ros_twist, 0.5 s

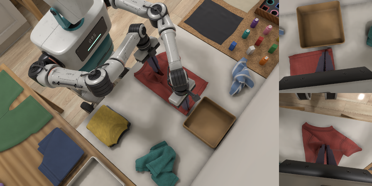R 406 103 30, 37 -5 -93, 14 99 0, 8. L 631 -2 27, 24 -3 -97, -13 -99 0, 3. Base. Camera 692 -330 1065, -26 25 -93, 85 52 -10

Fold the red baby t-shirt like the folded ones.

right_twist: {linear: {x: 0.000, y: 0.000, z: 0.000}, angular: {x: 0.00, y: 0.00, z: 0.00}}
right_gripper: {position: 0.009}
left_twist: {linear: {x: 0.000, y: 0.000, z: 0.000}, angular: {x: 0.00, y: 0.00, z: 0.00}}
left_gripper: {position: 0.005}
cmd_vel: {linear: {x: 0.000, y: 0.000}, angular: {z: 0.000}}
